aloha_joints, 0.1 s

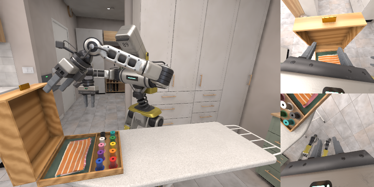R joints 94 32 -83 108 93 -92 47, 413 -74 1025, 7 8 -99, 48 -88 -4, 35. L joints 104 31 -80 69 97 -66 -16, 634 108 1198, 53 -46 -71, -78 -60 -18, 70. Torso joints 420. Base. Camera 789 643 1310, -74 -62 -26, -64 77 2
[1.823, 0.548, -1.394, 1.206, 1.686, -1.158, -0.288, 0.63, 1.636, 0.563, -1.451, 1.883, 1.626, -1.602, 0.828, 0.32, 0.420, 0.000, 0.000, 0.000]

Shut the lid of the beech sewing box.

[1.821, 0.515, -1.380, 1.180, 1.659, -1.093, -0.159, 0.63, 1.635, 0.605, -1.448, 1.904, 1.639, -1.620, 0.843, 0.32, 0.420, 0.000, 0.000, 0.000]
